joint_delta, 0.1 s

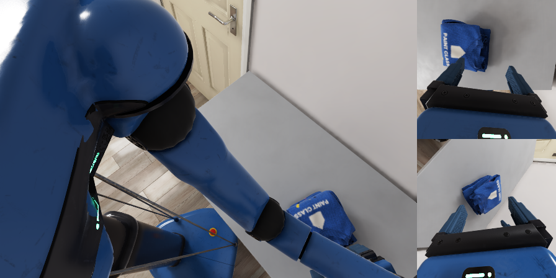R joints -13 10 91 45 -96 -7, 464 32 222, -12 70 -71, -41 61 68, 94. L joints -19 29 73 -17 -106 -132, 579 112 216, 1 30 -95, 55 -80 -24, 94. Torso joints 838. Base. Camera 225 59 985, -19 40 -90, 97 24 -9

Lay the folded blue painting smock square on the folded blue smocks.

done
